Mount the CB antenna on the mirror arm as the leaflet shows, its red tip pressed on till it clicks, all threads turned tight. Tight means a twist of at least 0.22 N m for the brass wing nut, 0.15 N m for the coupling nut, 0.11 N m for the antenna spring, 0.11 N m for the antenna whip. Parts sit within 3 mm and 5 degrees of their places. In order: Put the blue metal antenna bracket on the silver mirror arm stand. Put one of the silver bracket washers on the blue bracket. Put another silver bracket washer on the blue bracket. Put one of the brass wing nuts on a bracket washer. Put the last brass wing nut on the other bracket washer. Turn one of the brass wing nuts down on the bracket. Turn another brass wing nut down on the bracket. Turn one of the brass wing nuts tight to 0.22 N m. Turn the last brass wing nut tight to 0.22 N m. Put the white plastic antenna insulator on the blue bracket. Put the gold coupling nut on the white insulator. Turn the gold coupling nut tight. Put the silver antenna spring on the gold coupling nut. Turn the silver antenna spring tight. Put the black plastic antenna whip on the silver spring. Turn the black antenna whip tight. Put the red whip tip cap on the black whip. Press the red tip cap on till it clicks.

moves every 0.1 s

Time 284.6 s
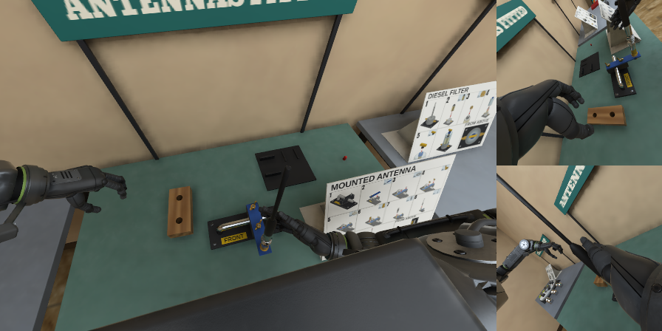C555 R514606271410501457457500590025t547587562i522621582m504629585r485622582l467601575e622564272 L424598294500600500427500431040t513488605i520435605m506434605r492466556l482467550e372552214 E486555

Ri500499500l500502497
R495500503
R470500521i500499500
R443500537i500499500
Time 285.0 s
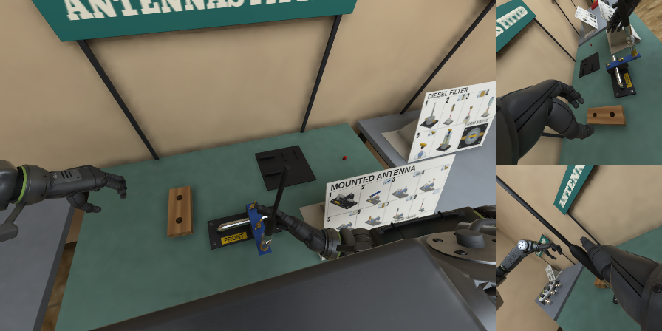C555 R510607275410500457457500590023t547587562i522617585m504629585r485622582l467601574e621566274 L424598294500600500427500431040t513488605i520435605m506434605r492466556l482467550e371552214 E486555

R437499535i500503496e466549540
R450498521
R479499497
R507499476
